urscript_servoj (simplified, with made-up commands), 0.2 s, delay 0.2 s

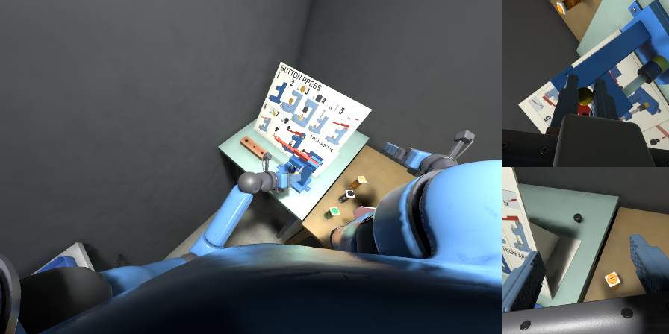R joints 72 13 137 40 -104 162, 343 -577 332, 75 -31 -58, -43 -90 -8, 94. L joints -47 4 113 30 -62 -160, 373 -238 196, 20 -86 -47, 53 50 -68, 18. Torso joints 744. Base. Camera 96 -11 800, 50 -9 -86, -17 -99 0
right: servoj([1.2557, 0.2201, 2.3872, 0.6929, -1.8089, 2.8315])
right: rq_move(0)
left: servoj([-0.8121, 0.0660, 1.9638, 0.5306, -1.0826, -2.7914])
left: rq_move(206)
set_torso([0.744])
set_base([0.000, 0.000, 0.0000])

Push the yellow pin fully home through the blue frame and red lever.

right: servoj([1.2564, 0.2197, 2.3888, 0.6938, -1.8096, 2.8319])
left: servoj([-0.8470, 0.0860, 1.9344, 0.5306, -1.0396, -2.9122])
left: rq_move(255)
set_base([0.000, 0.000, -0.0002])
